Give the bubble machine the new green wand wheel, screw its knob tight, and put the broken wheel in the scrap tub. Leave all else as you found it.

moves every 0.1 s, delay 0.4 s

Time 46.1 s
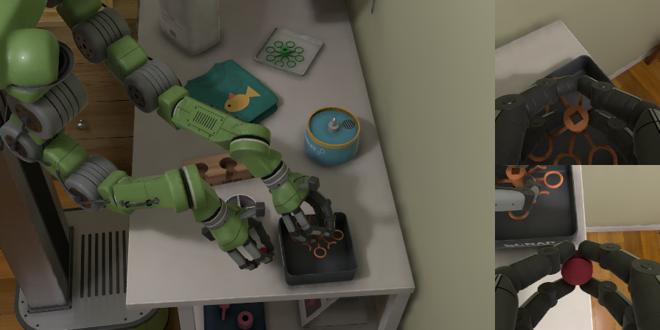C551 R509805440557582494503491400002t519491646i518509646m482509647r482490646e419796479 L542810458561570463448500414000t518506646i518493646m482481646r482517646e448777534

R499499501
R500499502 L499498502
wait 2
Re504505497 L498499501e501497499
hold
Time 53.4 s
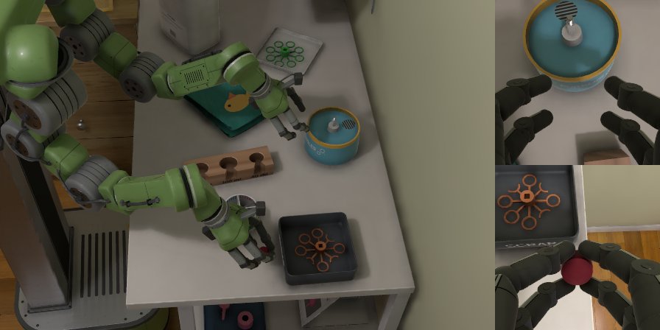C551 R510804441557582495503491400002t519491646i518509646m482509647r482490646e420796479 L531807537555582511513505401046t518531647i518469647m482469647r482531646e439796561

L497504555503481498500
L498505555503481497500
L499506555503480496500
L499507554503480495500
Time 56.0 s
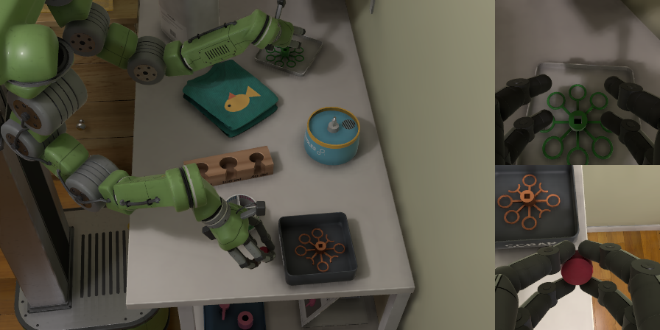C551 R510804441557582494503491400002t519491646i518509646m482509647r482490646e420796479 L529816623531565569591500459046t518531647i518469647m482469647r482531646e438804584

L500515501t500495500i500505500m500505500r500496500
L499507501t500495500i500505500m500505500r500496500
Lt500495500i500505500m500505500r500496500
Lt500495500i500505500m500505500r500496500
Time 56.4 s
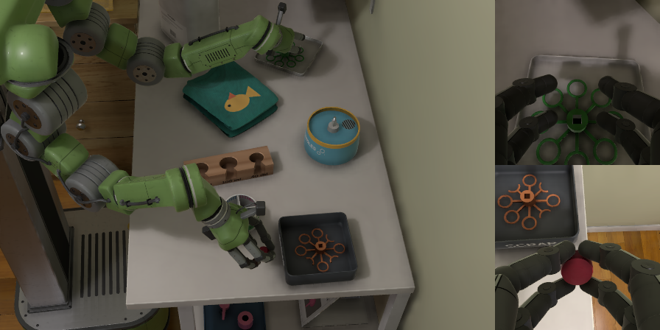C551 R510804441557582494503491400002t519491646i518509646m482509647r482490646e420796479 L530825625530566569591500459033t518524647i518475647m482475647r482525646e437807585

Lt500495500i500505500m500506500r500496500
Lt500495500i500505500m500506500r500495500
Lt500495500i500505500m500501499r500501500
Lt500495500i500505500m500500499r500501500
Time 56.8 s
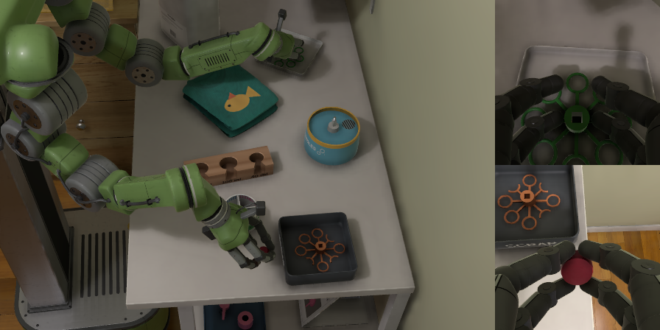C551 R510804441557582494503491400002t519491646i518509646m482509647r482490646e420796479 L530828625531566569591500459021t518518647i518481647m482480647r482521646e436807585

Lt500495500i500505500
Lt500495500i500505500
Lt500495500i500505500
Li500506500
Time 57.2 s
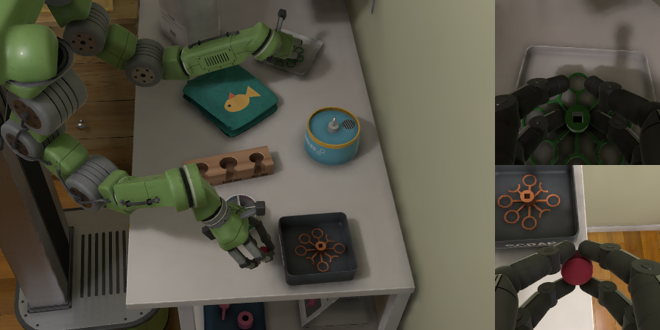C551 R510804441557582494503491400002t519491646i518509646m482509647r482490646e420796479 L530828625531566569591500459009t518512647i518487647m482482647r482520647e436807585

Lt500498499i500504498m500505499r500495499
L499498500t500494496i500510494m500511496r500489496
L499493500t500497498i500504497m500506498r500494498
L499485499
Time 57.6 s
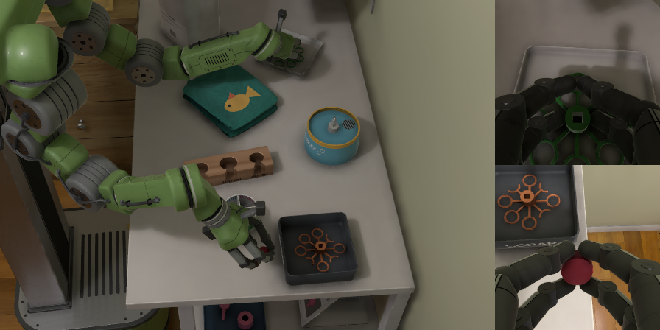C551 R510804441557582494503491400002t519491646i518509646m482509647r482490646e420796479 L530828625531566569591500459000t518506647i518492647m482481647r482520647e436807585

L498474493499501500500t500498499
L496467484499503500500
L493469468499506501500
L491476455498507501500
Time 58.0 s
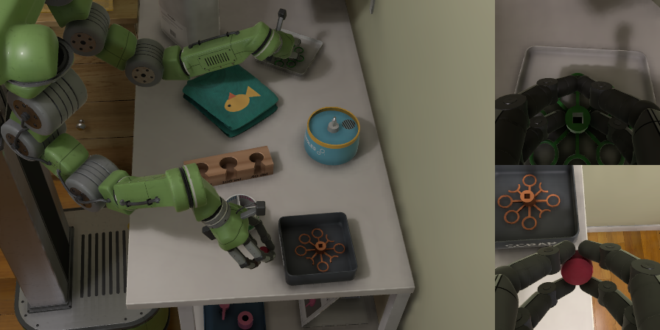C551 R510804441557582494503491400002t519491646i518509646m482509647r482490646e420796479 L530826625531566569591500459000t518505646i518493646m482483646r482519646e437807585

L490479449498508502500
L490480448498509502500
L489481448498509502500t500498499i500503499
L489481448498509501500
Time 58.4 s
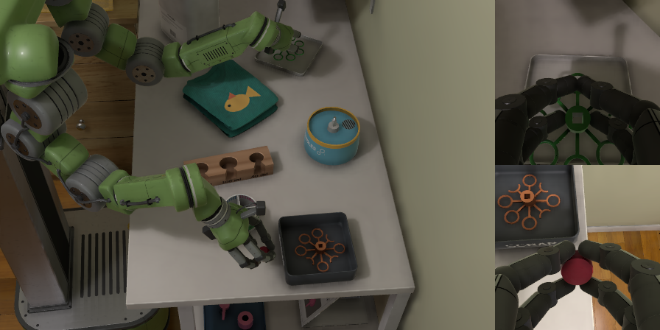C551 R510804441557582494503491400002t519491646i518509646m482509647r482490646e420796479 L528814615534567566589500454000t518506646i518493646m482483646r482519646e436804581

L490481447498509501500
L492481447499509501500
L496481447499510501500
Re500499500 L501481448499512501500e507490479
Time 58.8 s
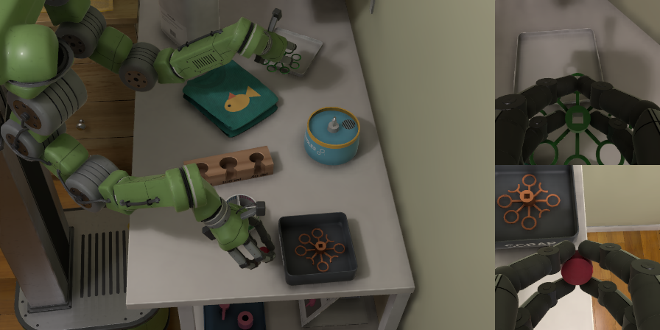C551 R510804441557582494503491400002t519491646i518509646m482509647r482490646e420796479 L524806593541570559582500443000t518506646i518493646m482483646r482519646e435802573

L510483450499514500500
L519485453499515499500
L530488459499516498500
L539491466500517498500
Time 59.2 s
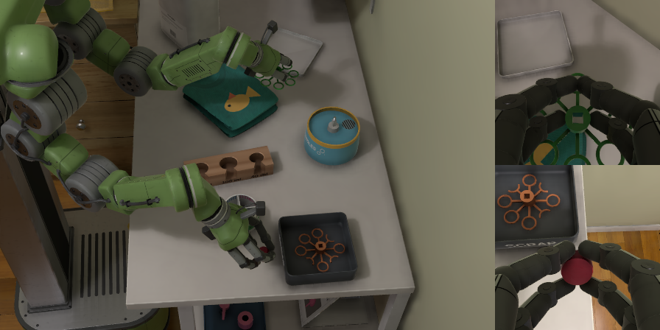C551 R510804441557582494503491400002t519491646i518509646m482509647r482490646e420796479 L522800573547571553575500433000t518506646i518493646m482483646r482519646e435798567

L546494473501517497500
L549497478501517496500
L545503482501515495500
L538509486501513495500
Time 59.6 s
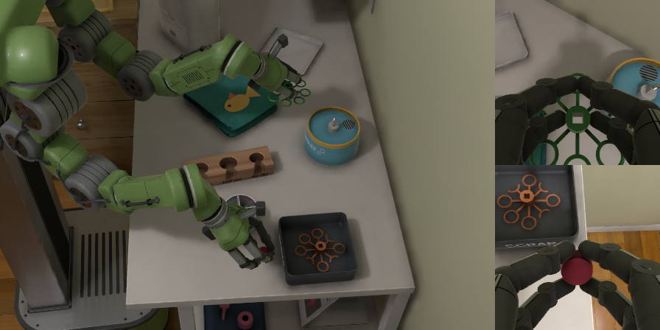C551 R510804440557582494503491400002t519491646i518509646m482509647r482490646e420796479 L533793551558570540557500418000t518506646i518493646m482483646r482519646e442792558

L523513492
L509513498500504498500
L501509501
hold
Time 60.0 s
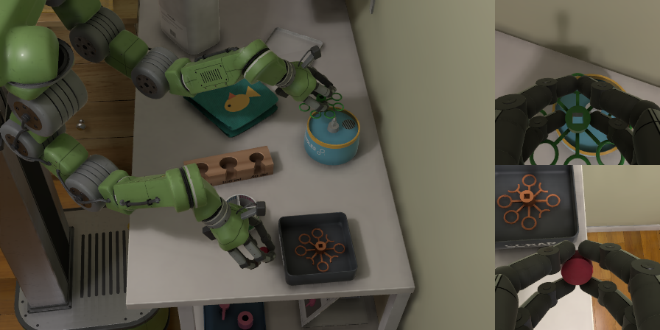C551 R510805441557582494503491400002t519491646i518509646m482509647r482490646e420796479 L552793542569567529538500408000t518506646i518493646m482483646r482519646e450788556

hold
hold
hold
hold
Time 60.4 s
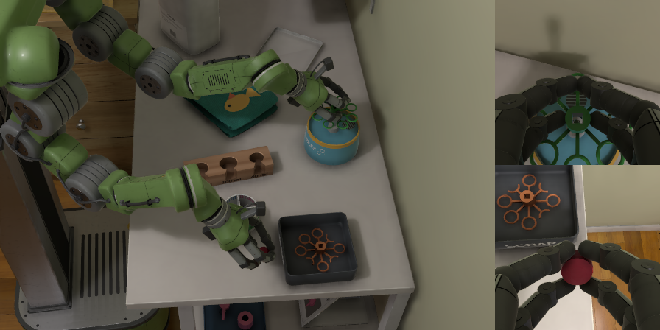C551 R510804441557582494503491400002t519491646i518509646m482509647r482490646e420796479 L556798540571565525533500406000t518506646i518493646m482483646r482519646e449789557

L499499502
hold
hold
hold
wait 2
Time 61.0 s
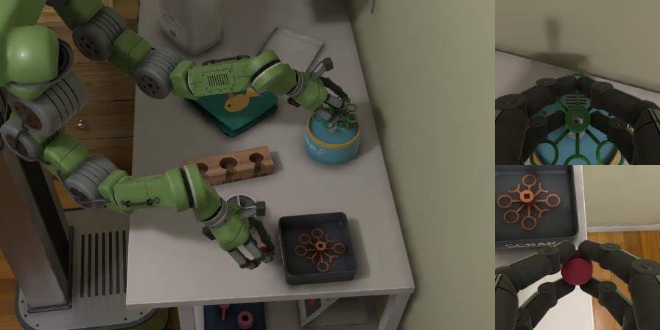C551 R510804441557582494503491400002t519491646i518509646m482509647r482490646e420796479 L557798540572565525533500406000t518506646i518493646m482483646r482519646e449789557

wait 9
L500503502
L500507502
L500510502
L499510501
L499510501
L499509500
L499509501
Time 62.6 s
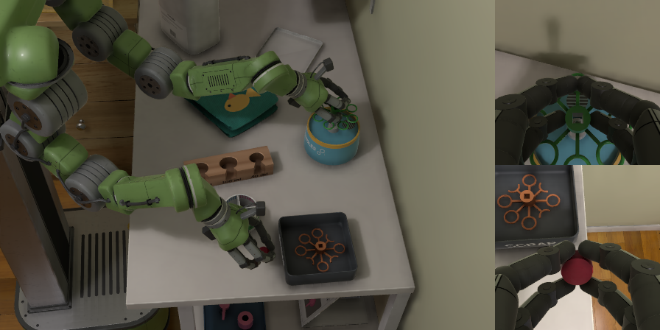C551 R510804441557582494503491400002t519491646i518509646m482509647r482490646e420796479 L557800540572565525533500406000t518506646i518493646m482483646r482519646e449790557

L499509501
L499509501
L499509501
L498508501
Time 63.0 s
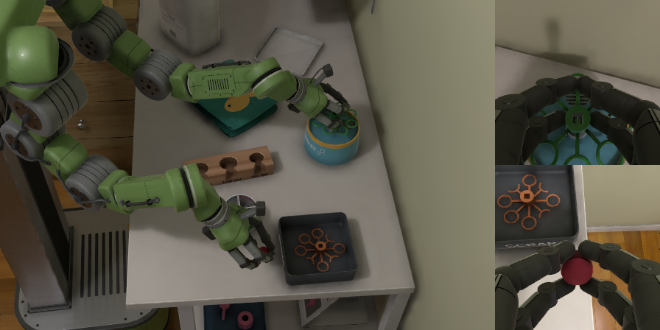C551 R510804441557582494503491400002t519491646i518509646m482509647r482490646e420796479 L557804540572565525533500406000t518506646i518493646m482483646r482519646e448792558

L498506501
hold
hold
hold
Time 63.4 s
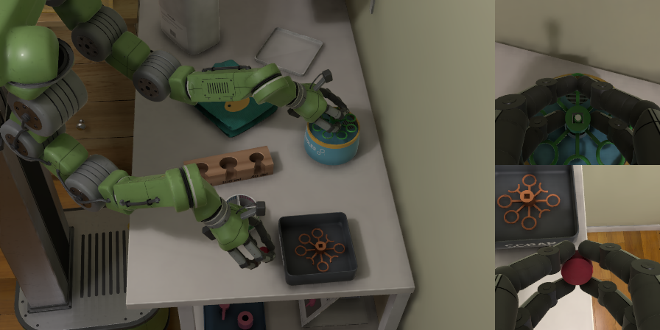C551 R510804441557582494503491400002t519491646i518509646m482509647r482490646e420796479 L557809540572565525533500406000t518506646i518493646m482483646r482519646e447793558

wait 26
R501498506500499501500 Lt500502501i500499500m500501500r500499500
R505498513499498502500 L499499501t500528507i500473506m500477504r500522504
R511497525498496504500 Lt500564501i500437500m500445499r500554499
R516496535497493507500 L499498501t500574490i500425491m500433490r500565491
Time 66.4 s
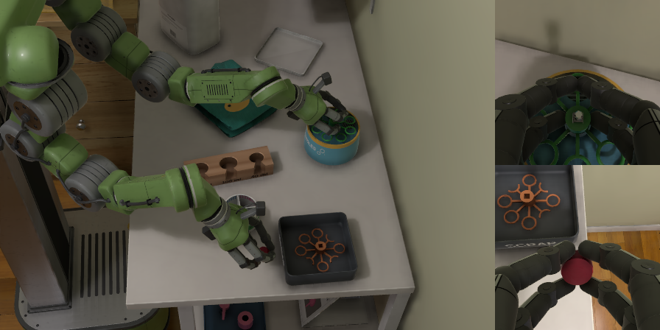C551 R510804441557582494503491400002t519491646i518509646m482509647r482490646e420796479 L557810540572565525533500406000t518506646i518493646m482483646r482519646e447794558

R520494544496492508500 L498497500t500553486i500443486m500438483r500561483
R522494548495491509500 L497491501500501500500t500525489m500452482r500547482
R522494550496490509500 L491481499501503498500t500509496m500485493r500514493
R522494550496490509500 L481477497504506496500t500502499m500501500r500499500
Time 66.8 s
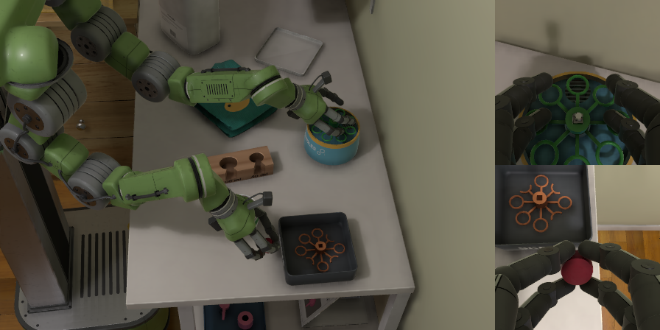C551 R514804450553585496509489401002t519491646i518509646m482509647r482490646e423793480 L557809540572565525533500406104t518562650i518442650m482451650r482550650e447793558

R521494549497490508500 L471489496507511493500t500501499m500505503r500495503
R521493549497490508500 L465507497509516491500t500501499
R522494550498490508500 L469518502507518491500t500501499
R522494550498489508500 L477520507502518493500
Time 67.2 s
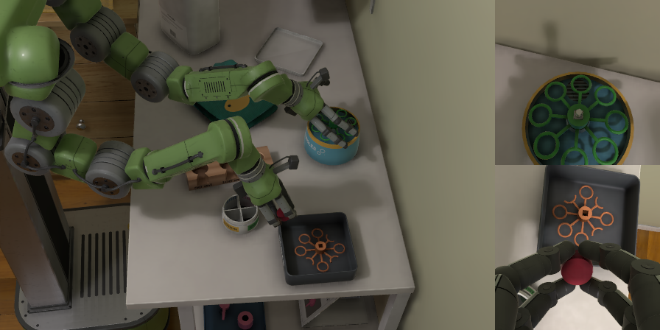C551 R522802467543590496522485404002t519491646i518509646m482509647r482490646e430788482 L555804540573564524530501405126t518587639i518413638m482407635r482593635e446794558

R523495549498489508500 L485521510498518495500
R523495549498489509500e531466519 L489520511496517496500e483512517
R523494549499489508500e531463521 L491517510495515497500e477514522
R522494549499489508500 L492514510494513497500
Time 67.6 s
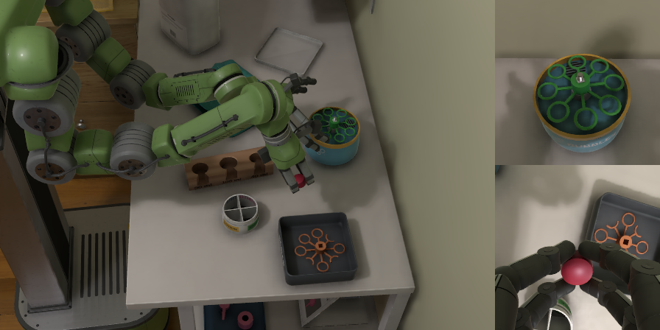C551 R532800490530595497540485410002t519491646i518509646m482509647r482490646e446777490 L542808539585552509505508400126t518588638i518413638m482412637r482589638e428809567

R522495548500490508500 L494511508496509497500
R523495548500490508500 L497506505497505498500
R523496547500489507500e539474525 L498503502
R522497546501489507500e538476526
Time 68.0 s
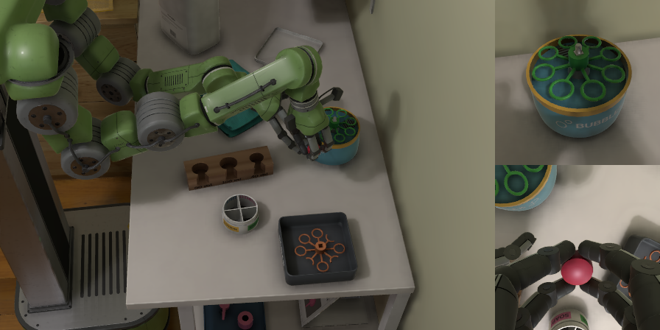C551 R542798511517599498555489418002t519491646i518509646m482509647r482490646e459763499 L538815542586549487484502401126t518588638i518413638m482412638r482588638e418815577

R519502540501491506500
R515507532502493504500
R508512518502496502500
R503513506
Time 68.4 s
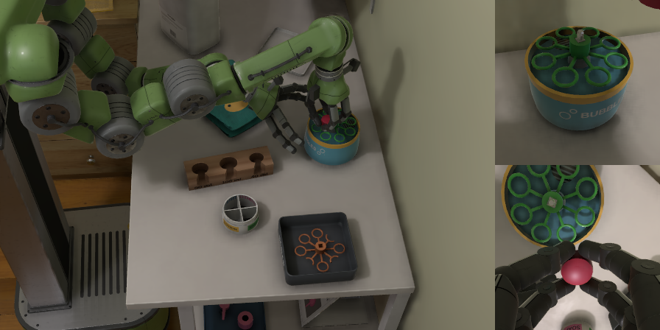C551 R551797531504600499568496427002t519491646i518509646m482509647r482490646e475750510 L537817544586547482479499402126t518588638i518413638m482412638r482588638e415817578

R500509499501500499500
R500503498
hold
hold
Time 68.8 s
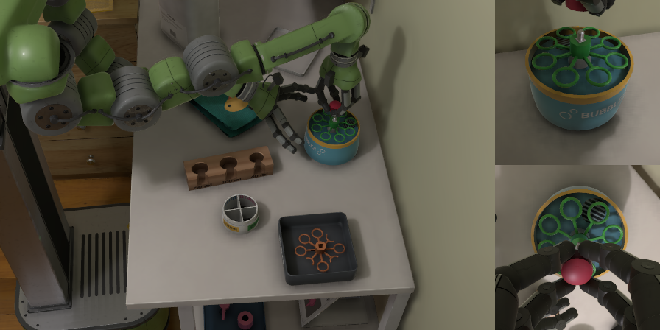C551 R555800540499600500573501432002t519491646i518509646m482509647r482490646e482744515 L537817544587547482480499402126t518588638i518413638m482412638r482588638e416817578

hold
hold
L499499499
R497500498 L499500498
hold
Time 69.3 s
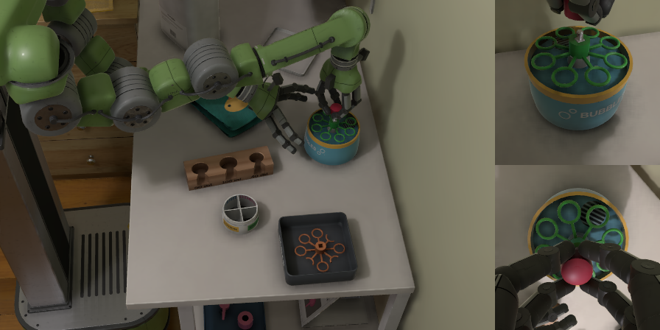C551 R555802540500600500573500432002t519491646i518509646m482509647r482490646e482746515 L537817544586547482479499402126t518588638i518413638m482412638r482588638e416817578

hold
hold
R499503500 L503501500500501499500
R499507500499500500500 L508502499500501497500
R499509499 L512504497500500496500
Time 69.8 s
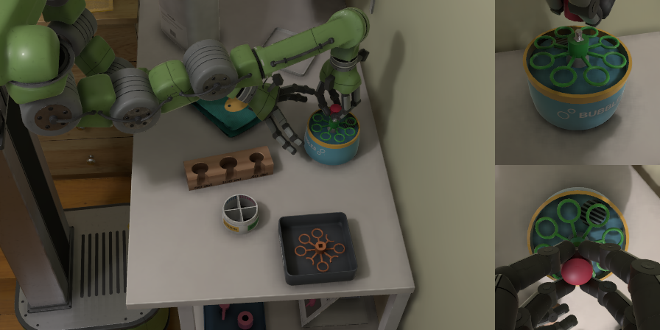C551 R555802539500600501573500432002t519491646i518509646m482509647r482490646e482746514 L537817543586547482480499402126t518588638i518413638m482412638r482588638e416817578

R499509499 L515505496499500496500
R498508499 L516507496499500496500
R498507500500502500500 L516507496499500495500
R498504500500512500500 L516507496499500495500
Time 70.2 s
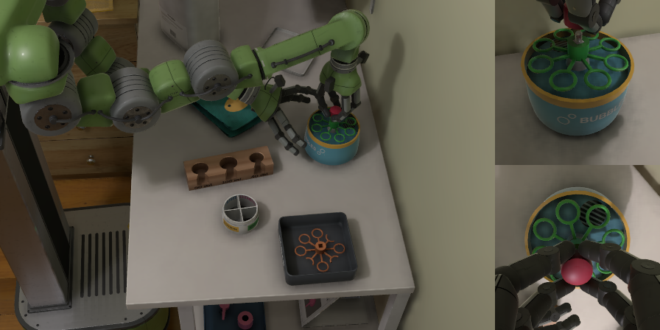C551 R555804539500600500573500432002t519491646i518509646m482509647r482490646e482747515 L540818543587545481479500402126t518588638i518413638m482412638r482588638e416817578

R498501500500523500500 L516505497499500495500
R498500499500534500500 L513505498499500496500
R498500499500541500500 L510504498499500497500
R498500500500550499500 L505503499500500498500
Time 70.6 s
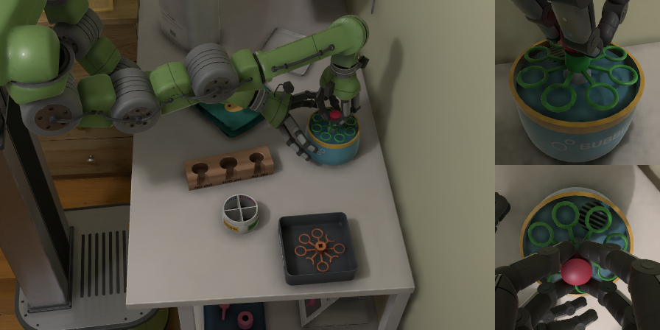C551 R556808539500600500571500430002t519491646i518509646m482509647r482490646e482749515 L547821541590539480479500402126t518588638i518413638m482412638r482588638e419817577

R498500500500557499500
R498500500500561500500
R498500499500562500500 L499499500
R498500499500562500500
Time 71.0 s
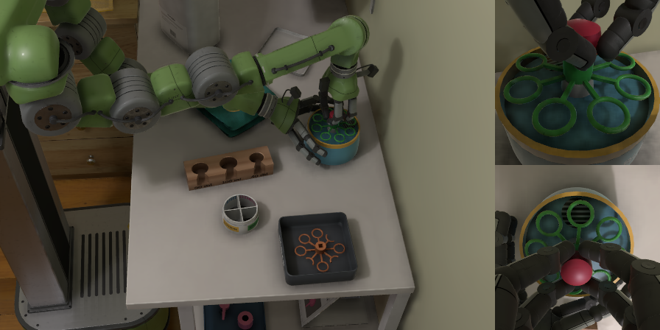C551 R556807539500600500528500404002t519491646i518509646m482509647r482490646e483751515 L553823540592534480479500402126t518588638i518413638m482412638r482588638e423816576

R499500500500562500500
R499500500500562500500
R498500499500562500500
R498500499500562500500
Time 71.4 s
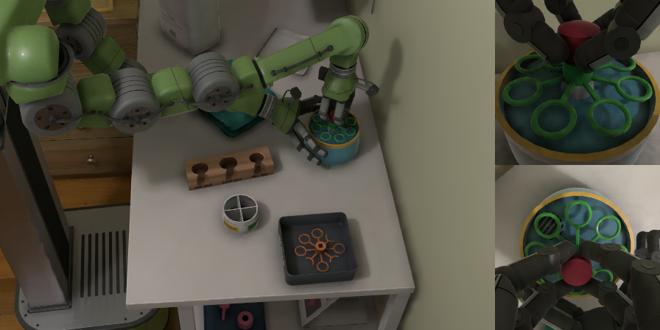C551 R555808539500600500435500424002t519491646i518509646m482509647r482490646e483756515 L553823540592534480479500402126t518588638i518413638m482412638r482588638e423816576

R499500499500562500500
R499500499500562500500
R498500499500562500500
R498500499499562500500
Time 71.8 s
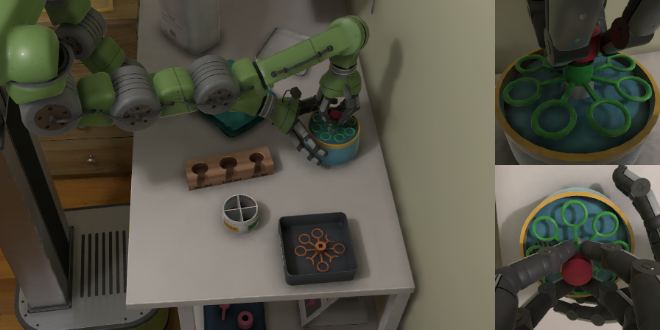C551 R555808540500600500400500502003t519491646i518510646m482510647r482490646e483758515 L553823540592534480479500402126t518588638i518413638m482412638r482588638e423816576

R498500499499562500500
R498500499500562500500
R498500499500561499500
R498500499500562500500
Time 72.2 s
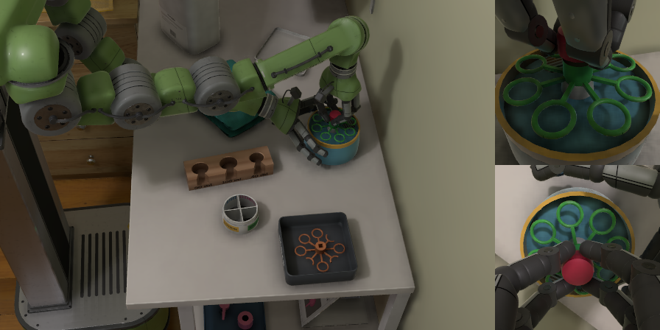C551 R555808539500600500430500572003t519491646i518510646m482510647r482490646e483758515 L553823540592534480479500402126t518588638i518413638m482412638r482588638e423816576

R498500499500562500500
R498500499500562500500
R498500499500562499500
R498500499500562499500
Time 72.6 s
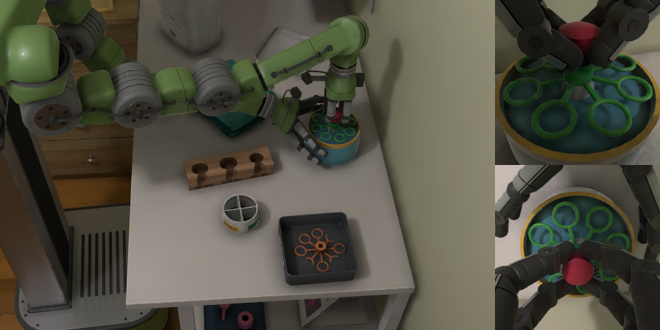C551 R555808540500600500511500599003t519491646i518510646m482510647r482490646e483759515 L553823540592534480479500402126t518588638i518413638m482412638r482588638e423816576

R498500499500562500500
R498500499500562500500
R498500499500558500500
R498500499500537500500
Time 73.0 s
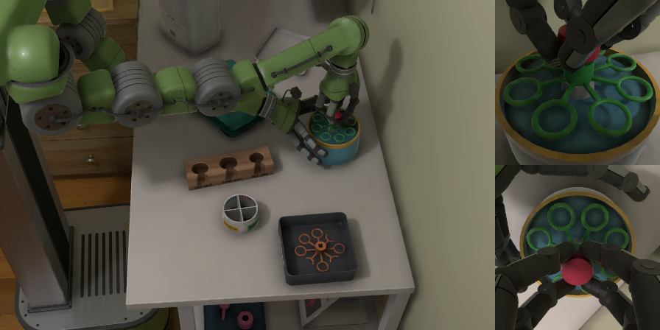C551 R555808540500600500590500544003t519491646i518510646m482510647r482490646e483760515 L553823540592534480479500402126t518588638i518413638m482412638r482588638e423816576

R498500499500515500500
hold
Rm500498499
Lt500497502i500502501m500503502r500496502
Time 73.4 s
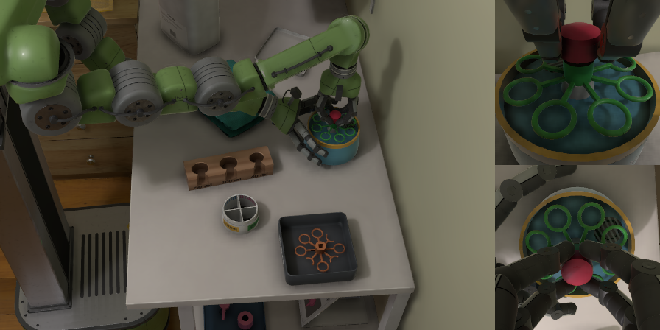C551 R556808540500600500597500474003t519491646i518510646m482510647r482490646e483759515 L553823540592534480479500402126t518588638i518413638m482412638r482588638e423816576

R498499499500498500500t500498501i500502500m500501500r500498500 Lt500495504i500504503m500505504r500494504
R498498499500494500500t500494500i500506500m500506500r500494500 Lt500495504
R498498499500485500500t500491500i500509500m500509500r500492500 Lt500495503i500503503m500505503r500496503
R497498499500475500500t500491500i500509500m500509500r500492500 Lt500495503i500504503m500506504r500495503
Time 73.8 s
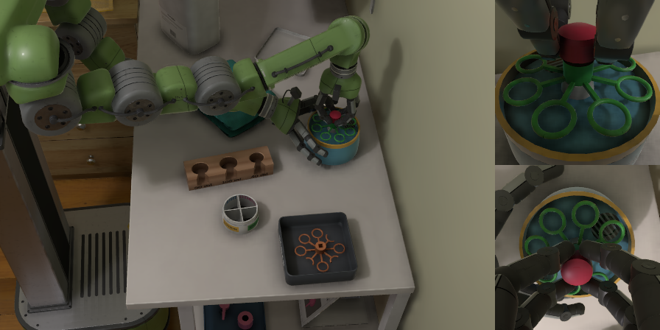C551 R556808539500600500595500469003t519491646i518509646m482509646r482490646e483759515 L553823540592534480479500402126t518588638i518413638m482412638r482588638e423816576

R497498500501460500500 Lt500495502i500505503m500506503r500495503
R497498500501447500500i500502500 Lt500497502i500507504m500505503r500495503
R498499499500441500500 Lt500497501i500506503m500506503r500496502
R498499499500440499500 Lt500498501i500505503r500496502
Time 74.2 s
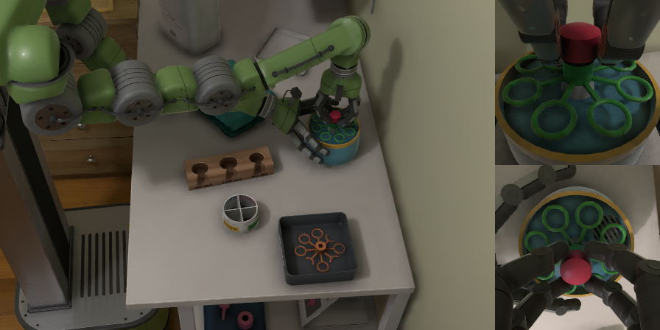C551 R556808539499600499599500483015t519484646i518515646m482515646r482484646e484758515 L553823540592534480479500402126t518582642i518416641m482417641r482583642e423816576

R498499500500440500500 Lt500498501i500505502m500504502r500496502
R498499500500440500500t500501500 Lt500498502i500505502m500504501
R498498500500440500500 Lt500497502i500505501r500497501
R497499499500440500500 Lt500495501m500501500r500494500
